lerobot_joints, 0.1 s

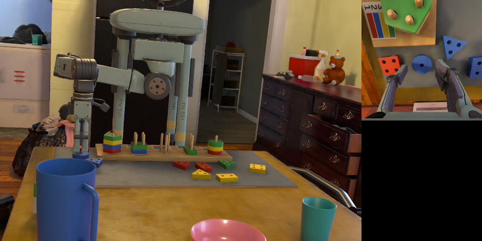R joints 95 97 -83 112 -81 95 -72, 582 -283 54, 0 0 -100, 100 0 0, 66. Torso joints 560. Base. Camera 2036 -239 451, -96 19 -20, 17 98 8
{"j1.pos": 94.8, "j2.pos": 97.0, "j3.pos": -82.5, "j4.pos": 111.7, "j5.pos": -80.8, "j6.pos": 94.5, "j7.pos": -72.3, "grip.pos": 55, "t1.pos": 560.4, "forward.pos": 0.0, "left.pos": 0.0, "turn_left.pos": 0.0}

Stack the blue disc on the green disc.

{"j1.pos": 94.8, "j2.pos": 96.8, "j3.pos": -82.7, "j4.pos": 111.9, "j5.pos": -81.1, "j6.pos": 94.3, "j7.pos": -72.1, "grip.pos": 55, "t1.pos": 560.3, "forward.pos": 0.0, "left.pos": 0.0, "turn_left.pos": 0.0}
